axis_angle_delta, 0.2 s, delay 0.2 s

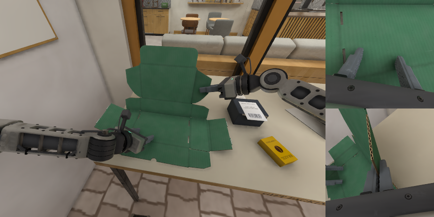R 551 -122 163, 41 79 -46, 83 -53 -17, 3. L 415 110 19, 68 -32 -66, -43 -90 -1, 61. Base. Head 5 43. Camera 122 7 444, 73 6 -68, 9 -100 0

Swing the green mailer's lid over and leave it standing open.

right position: -3.9 0.2 -0.4; rotation: -0.44 -0.69 0.57 17.7; gripper: 0.0
left position: -0.1 0.3 -1.0; rotation: 0.23 0.95 0.23 1.7
base: 0.0 0.0 0.0
head: -0.1 0.0
